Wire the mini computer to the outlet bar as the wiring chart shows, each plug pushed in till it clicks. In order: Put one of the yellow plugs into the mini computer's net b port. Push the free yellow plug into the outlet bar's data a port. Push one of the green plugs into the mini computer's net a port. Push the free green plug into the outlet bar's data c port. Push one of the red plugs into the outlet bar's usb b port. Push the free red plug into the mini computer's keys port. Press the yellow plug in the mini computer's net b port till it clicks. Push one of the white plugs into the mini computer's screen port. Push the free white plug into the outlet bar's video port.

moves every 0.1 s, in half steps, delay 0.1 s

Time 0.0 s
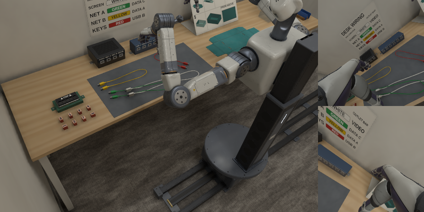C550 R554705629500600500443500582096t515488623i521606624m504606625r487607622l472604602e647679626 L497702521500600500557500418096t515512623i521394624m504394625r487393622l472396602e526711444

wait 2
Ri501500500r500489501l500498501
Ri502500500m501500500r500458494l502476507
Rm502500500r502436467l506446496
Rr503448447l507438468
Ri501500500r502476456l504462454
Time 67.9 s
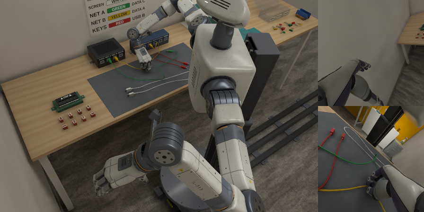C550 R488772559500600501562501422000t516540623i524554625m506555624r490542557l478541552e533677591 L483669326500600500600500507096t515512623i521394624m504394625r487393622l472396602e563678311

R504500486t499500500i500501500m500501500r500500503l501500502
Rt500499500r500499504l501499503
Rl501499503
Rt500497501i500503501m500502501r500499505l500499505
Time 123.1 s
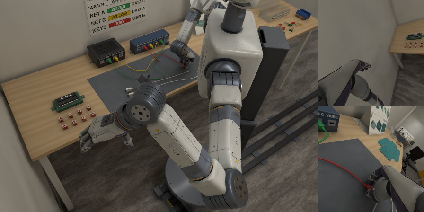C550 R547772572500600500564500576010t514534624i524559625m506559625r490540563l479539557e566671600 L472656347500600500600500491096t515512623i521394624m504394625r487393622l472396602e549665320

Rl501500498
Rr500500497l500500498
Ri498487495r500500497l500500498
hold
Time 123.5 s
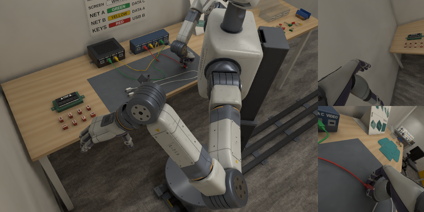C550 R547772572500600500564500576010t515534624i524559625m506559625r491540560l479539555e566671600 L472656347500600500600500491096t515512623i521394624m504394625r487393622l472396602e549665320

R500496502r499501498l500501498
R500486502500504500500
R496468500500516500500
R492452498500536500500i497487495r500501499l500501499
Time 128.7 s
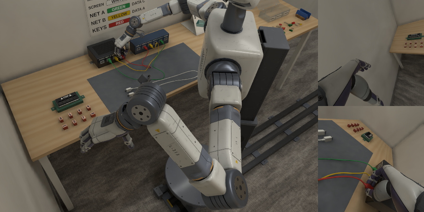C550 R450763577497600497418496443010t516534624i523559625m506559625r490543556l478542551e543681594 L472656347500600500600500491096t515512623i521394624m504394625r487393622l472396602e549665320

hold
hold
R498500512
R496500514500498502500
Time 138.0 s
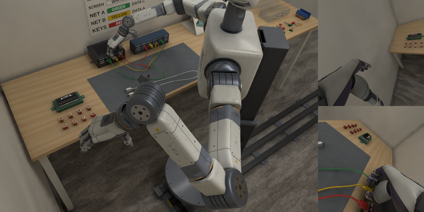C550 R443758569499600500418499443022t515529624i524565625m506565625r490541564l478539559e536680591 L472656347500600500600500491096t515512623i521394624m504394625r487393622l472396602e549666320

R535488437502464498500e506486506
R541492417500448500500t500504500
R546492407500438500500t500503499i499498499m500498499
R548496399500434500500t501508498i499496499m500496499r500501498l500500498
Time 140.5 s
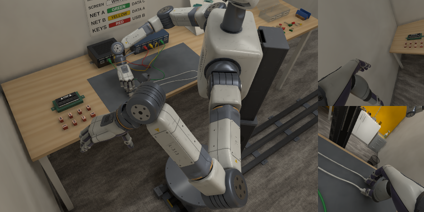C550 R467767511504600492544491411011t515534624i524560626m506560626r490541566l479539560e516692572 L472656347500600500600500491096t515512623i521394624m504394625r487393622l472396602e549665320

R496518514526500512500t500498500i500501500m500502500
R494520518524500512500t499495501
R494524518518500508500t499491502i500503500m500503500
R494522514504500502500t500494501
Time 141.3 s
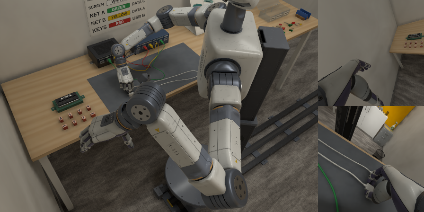C550 R465772517499600502544502410020t515528625i524563626m506563626r490541566l479539560e515692572 L472656347500600500600500491096t515512623i521394624m504394625r487393622l472396602e549665320

hold
Rt500502500
Rt501507500i500494500m500494500
Rt501502500
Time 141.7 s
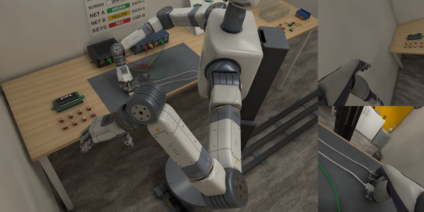C550 R464772517500600500544500410019t515530625i524563626m506564626r490541566l479539560e515692572 L472656347500600500600500491096t515512623i521394624m504394625r487393622l472396602e549666320

Rt501503499i500498499m500498499
Rt501514496i499496498m499496497r500500499l500500499
Rt502525491i498492496m499492495r500500497l501500497
Rt503531488i498487495m499488494
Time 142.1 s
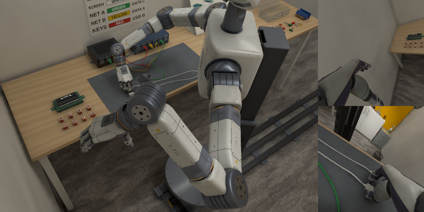C550 R464772517500600500544500410016t515530625i524561625m506561625r490541565l479539559e515692572 L472656347500600500600500491096t515512623i521394624m504394625r487393622l472396602e549666320

Rr500500497l501501497
R500500496t504528489r500500497l501500497
R500488496500502500500
R498472500500508500500r500500497l500500498
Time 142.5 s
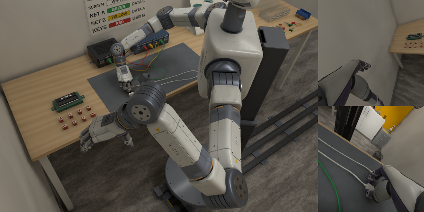C550 R464772517500600500544500410014t514532624i524561625m506561625r491540561l479539555e515692572 L472656347500600500600500491096t515512623i521394624m504394625r487393622l472396602e549666320

R488450508500526500500
R476438516500544500500r499500497l500500498
R454442527500558500500
R435458537500564500500r500501498l500501498
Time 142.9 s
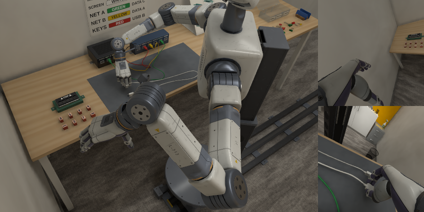C550 R461761519500600500523500403014t515532624i524561625m506561625r490540559l479539553e519687578 L472656347500600500600500491096t515512623i521394624m504394625r487393622l472396602e549665320

R421472543500566500500
R417484547500568500500e498482506
R417492547500568500500r499501499l500501499
R417496549500566500500
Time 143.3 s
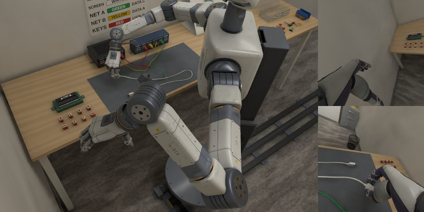C550 R444756528501600500474500403014t515532624i524561625m506561625r491541557l479540552e519683580 L472656347500600500600500491096t515512623i521394624m504394625r487393622l472396602e549665320

R417500551500566502500
R421504551502566502500r500502499l500501500
R429508551502562502500
R441510545502552502500
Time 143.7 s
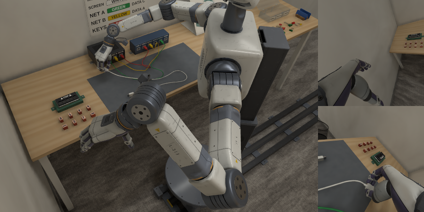C550 R427756539501600500432500427014t515532624i524561625m506561625r490543556l478542551e516682577 L472656347500600500600500491096t515512623i521394624m504394625r487393622l472396602e549665320

R459512537502534500500
R476510526502516500500
R488506514
hold
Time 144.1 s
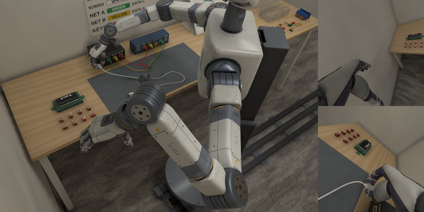C550 R420758546501600500418501443014t515532624i524561625m506561625r490543556l478542551e513683575 L472656347500600500600500491096t515512623i521394624m504394625r487393622l472396602e549665320

R500500500500500502500
hold
hold
hold
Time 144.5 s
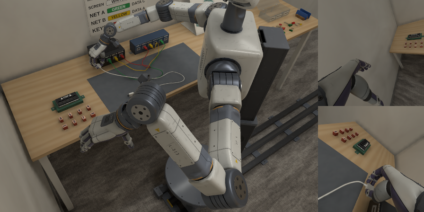C550 R419758546500600500418500443014t515532624i524561625m506561625r490543556l478542551e513683575 L472656347500600500600500491096t515512623i521394624m504394625r487393622l472396602e549665320

R518508520498500502500
R533516539498500504500
R533522545
R521520532
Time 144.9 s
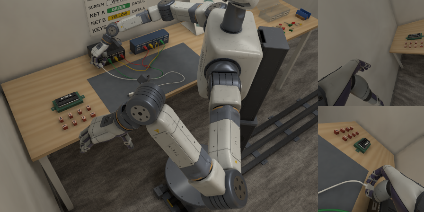C550 R424760551499600499418498443014t515532624i524561625m506561625r490543556l478542551e519684579 L472656347500600500600500491096t515512623i521394624m504394625r487393622l472396602e549666320

R510518526
R500510516
R496504510
R496502508
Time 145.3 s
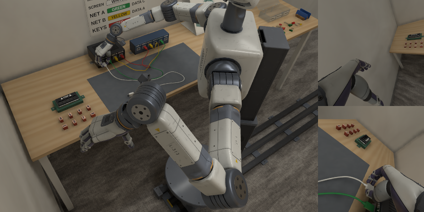C550 R425763556498600499418498443014t515532624i524561625m506561625r490543556l478542551e520686579 L472656347500600500600500491096t515512623i521394624m504394625r487393622l472396602e549666320

R496500506
R496500506
R496500508
R494500508
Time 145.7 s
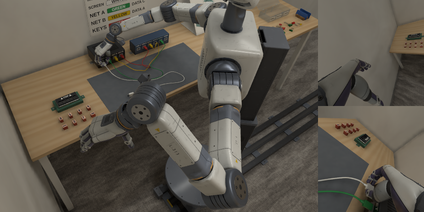C550 R424764558499600499418498443014t515532624i524561625m506561625r490543556l478542551e519686578 L472656347500600500600500491096t515512623i521394624m504394625r487393622l472396602e549665320

R496500510500498500500
R496500510
hold
R498500508500500500500
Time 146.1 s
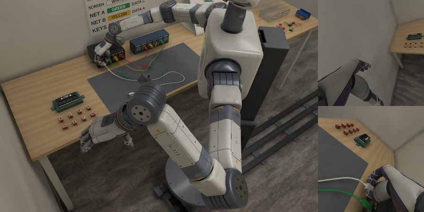C550 R424764558499600498419498442014t516532624i524561625m506561625r490543556l478542551e518687577 L472656347500600500600500491096t515512623i521394624m504394625r487393622l472396602e549665320

R498500508
hold
Rt501528489i497486495
R496500510
R496500514500498500500
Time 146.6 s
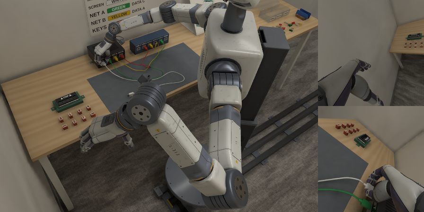C550 R424764559499600498419498442014t516532624i524561625m506561625r490543556l478542551e518687577 L472656347500600500600500491096t515512623i521394624m504394625r487393622l472396602e549665320

R494500516502496500500
R494500518
R492500518502500502500
R494500518500500502500
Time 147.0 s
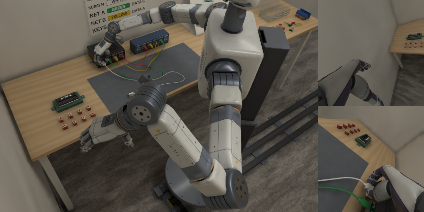C550 R423763560499600498420498440014t516533624i524562625m506562625r490543556l478542551e517687576 L472656347500600500600500491096t515512623i521394624m504394625r487393622l472396602e549665320

R494500516
R494500516t499527489
hold
hold
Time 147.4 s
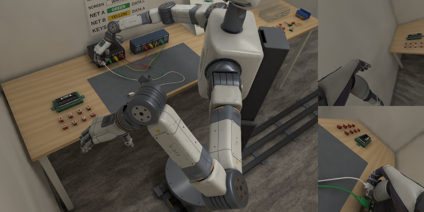C550 R423764560499600498421498439014t517533624i524562626m506562625r490543556l478542551e516687576 L472656347500600500600500491096t515512623i521394624m504394625r487393622l472396602e549665320

R496500510502504500500
R498500502502508500500
R500500498502510502500
R500500496500508502500
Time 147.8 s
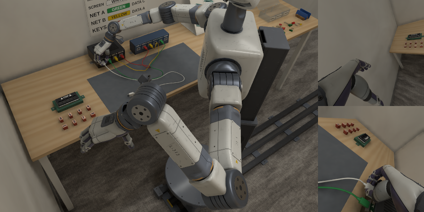C550 R423764560499600498418498443014t515533624i524562625m506562625r490543556l478542551e518687577 L472656347500600500600500491096t515512623i521394624m504394625r487393622l472396602e549665320

R500500496
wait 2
Rt500514496i499493498m500494498
Rt501500500i500501500m500500501
Rt500498500i500502500m500502500
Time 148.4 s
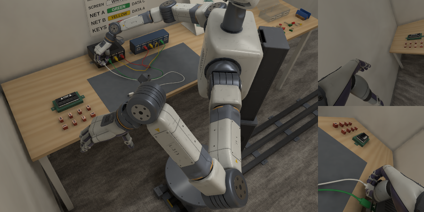C550 R423764559498600498417498444016t514531625i523562625m506562626r490543556l478542551e518686578 L472656347500600500600500491096t515512623i521394624m504394625r487393622l472396602e549665320

Rt500497500i500505500m500504500
Rt500495499i500506500m500506499r500499502l500499501
Rt501495499i500504500m500504500r500498505l501498505
Rr500499504l500499503
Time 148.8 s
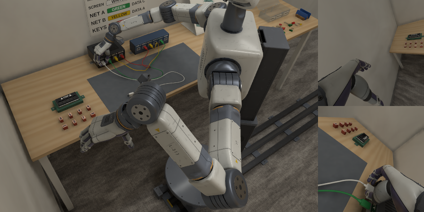C550 R423764559498600498417498444026t514526624i523568625m506568625r490542558l478541552e518686578 L472656347500600500600500491096t515512623i521394624m504394625r487393622l472396602e549665320

Rt501499500r500497504l501499506
R500490500r500498504l500499504
R502472498
R508464490502500498500l500500502
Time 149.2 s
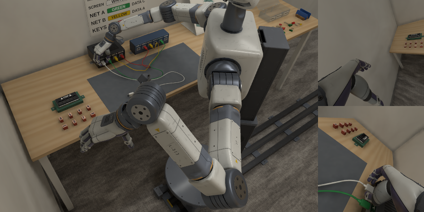C550 R423761559498600498417498444028t515525624i523568625m506568625r490540563l478539558e519685579 L472656347500600500600500491096t515512623i521394624m504394625r487393622l472396602e549665320

R516476478504498496500t500501500r500500502l501500501
R529486461504486498500t500504500i500495500m500495500r500501502l501500501
R543490445502468498500t500504500
R555490431500454498500t500504500i500495500m500495500
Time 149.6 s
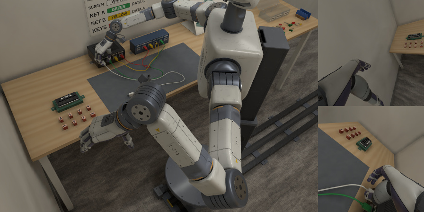C550 R429757551500600501424501435021t515528624i523564626m506564626r490540565l479539559e521681582 L472656347500600500600500491096t515512623i521394624m504394625r487393622l472396602e549666320

R563494421498446500500t500504500i500495500m500495500
R569496417498442500500
R571498417498442498500t500503500
R571498417500442498500i500498499m500498499
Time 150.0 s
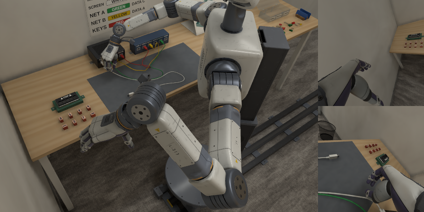C550 R444756534500600501456500410013t515532624i523560626m506560626r490540566l479539559e524682584 L472656347500600500600500491096t515512623i521394624m504394625r487393622l472396602e549665320

R571500417500442500500t500506498i500496498m500497498r500500499l500500499
R574502415498442500500t500501500i500499500m500499500r500500501l500499500
R571504417498442498500t500504499i500499500m500498500r500500499l500500499
R571506417500442498500t501506498i499498499m500497499r500500497l500500497
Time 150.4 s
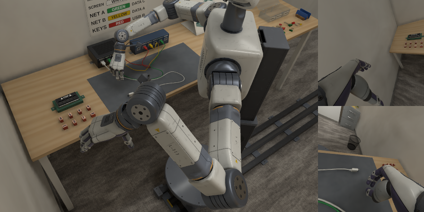C550 R459756516500600500497500400008t515535624i523558625m506558625r490540566l479539559e522684582 L472656347500600500600500491096t515512623i521394624m504394625r487393622l472396602e549665320

R571508417500442498500t500499501i500502501m500502501r500500501l500500501
R567514423500446498500m500503501r500500502
R559522431500450498500i501503501r500500502l500500502
R545528449498462500500
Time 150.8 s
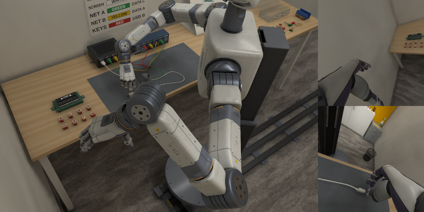C550 R473759500500600501537501407010t515534624i523559626m506559626r490540566l478539560e516688575 L472656347500600500600500491096t515512623i521394624m504394625r487393622l472396602e549665320

R524532472498480500500
R510526490500492500500
R502512498
hold
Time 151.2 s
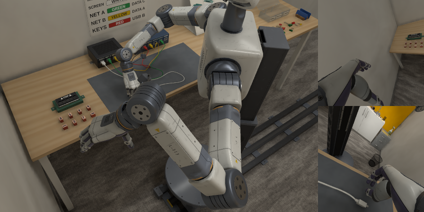C550 R476764497500600500546501411010t515534624i524559625m506560626r490540566l478539560e515690572 L472656347500600500600500491096t515512623i521394624m504394625r487393622l472396602e549665320

hold
hold
R484502520506502502500
R469508537510502504500
R475516532514502506500
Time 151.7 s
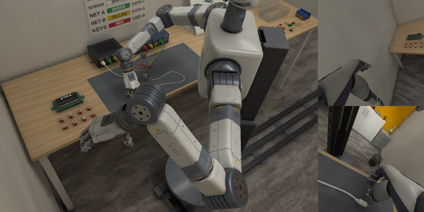C550 R474764499499600503545503411010t515534624i524559625m506560626r490540566l478539560e514690572 L472656347500600500600500491096t515512623i521394624m504394625r487393622l472396602e549665320

R490522514514500506500e490494494
R498520502510500504500e492496494
R500514500e496500496
R498512508510500506500
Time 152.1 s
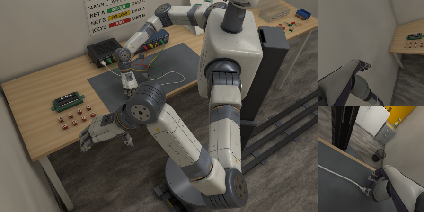C550 R472768502495599511544512411011t516534624i524559625m506560626r490540566l478539560e513689571 L472656347500600500600500491096t515512623i521394624m504394625r487393622l472396602e549665320

R494516518516500508500t499498500i500502500m500502500
R492520520
R492520518t500497500i500503500m500503500
R494518516488500494500
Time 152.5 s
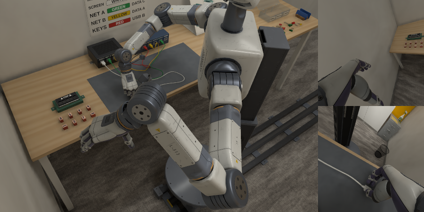C550 R470770506491598518543520412017t515529625i524561625m506561626r490540566l478539560e512688571 L472656347500600500600500491096t515512623i521394624m504394625r487393622l472396602e549666320

R496514514476500488500
R496508512474500488500
R496506512478500490500t500502499
R496504508488500494500
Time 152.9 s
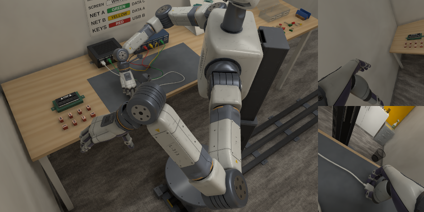C550 R469772508498600503544504410019t515529625i524563625m506563625r490540566l478539560e515692571 L472656347500600500600500491096t515512623i521394624m504394625r487393622l472396602e549665320

R498504504496500498500
hold
Rt501500500m500494500
Rt500499500
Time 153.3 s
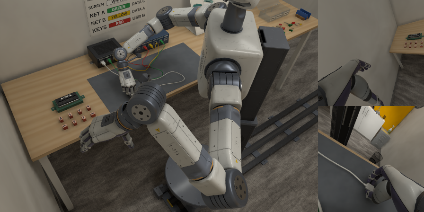C550 R469772508500600499544499410019t515530624i524563625m506564626r490540566l478539560e515692571 L472656347500600500600500491096t515512623i521394624m504394625r487393622l472396602e549665320

Rm500497499
Rt501510498i499496499m500496498r500500499l501500499
Rt502521494i498491498m500492496r500500497l501500497
Rt503528490i498488496m499489495
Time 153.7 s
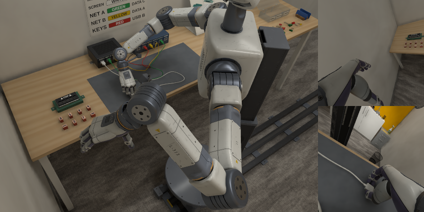C550 R469772508500600500544500410017t515530624i524562625m506561625r490540565l479539559e515692571 L472656347500600500600500491096t515512623i521394624m504394625r487393622l472396602e549666320

Rr500500497
R502500498i499487495m499487494r500500497l501501498
R502486500l501501498
R502468504500504500500r500500497l500501498
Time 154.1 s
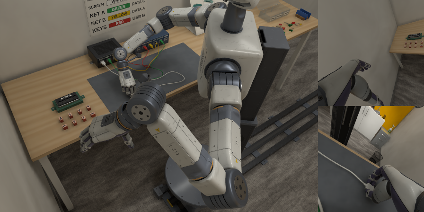C550 R469772508500600500544500410014t515532624i524561625m506561625r490540562l479540556e515692572 L472656347500600500600500491096t515512623i521394624m504394625r487393622l472396602e549666320

R506444514500514500500t502526490r500500497l500500498
R515428528500524500500
R527428552500532500500r500501497l500501498
R539440575500534498500
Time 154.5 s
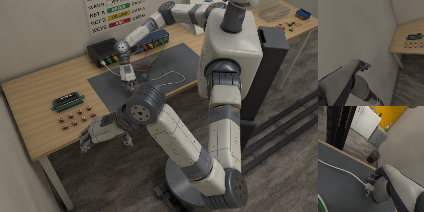C550 R471760512500600500533500405014t514532624i524561625m506561625r490540559l479540553e523684582 L472656347500600500600500491096t515512623i521394624m504394625r487393622l472396602e549666320

R544458587500536498500
R548472593500536500500t503526490r499501499l500501499
R550480595500536500500
R550484597500536498500
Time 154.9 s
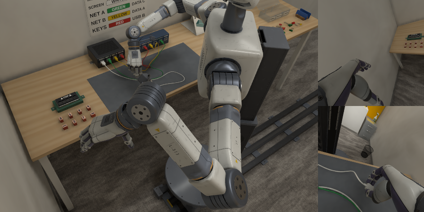C550 R481751531500600500507500400014t514532624i524561625m506561625r490541557l478542552e543675595 L472656347500600500600500491096t515512623i521394624m504394625r487393622l472396602e549666320

R550490597500536498500r500502499l500500499
R550494597500534500500
R550496597500534500500
R550496597500536500500
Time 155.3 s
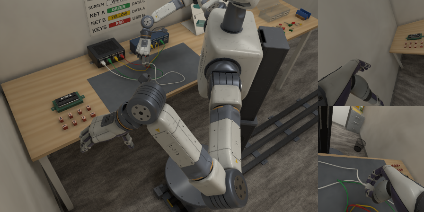C550 R492749552500600500481500402014t514532624i524561625m506561625r490543556l478542551e564665601 L472656347500600500600500491096t515512623i521394624m504394625r487393622l472396602e549666320

R548498597500536500500
R548500599500536500500
R548502599500534500500
R550504599500534498500
